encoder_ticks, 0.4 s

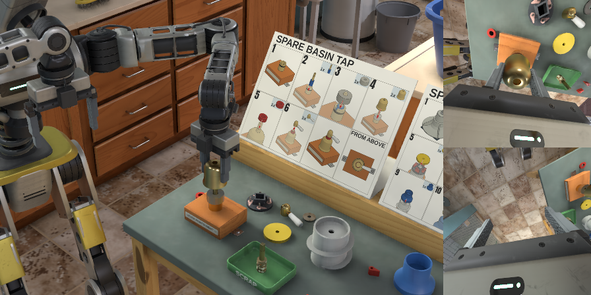R joints 121 16 -85 98 -59 98 -95, 341 -6 341, 0 0 -100, 0 100 0, 110. L joints 96 69 -96 112 92 -89 -36, 400 316 145, 0 0 -100, 98 21 0, 50. Torso joints 394. Base. Camera 1459 -408 1052, -69 48 -55, 57 82 0
3422,2235,1076,3162,1381,3165,967,110,3141,2839,955,3319,3091,1037,1640,50,394,0,0,2048

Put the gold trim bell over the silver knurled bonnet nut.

3423,2235,1076,3162,1381,3165,967,110,3083,2838,936,3317,3045,1102,1720,40,394,0,0,2048
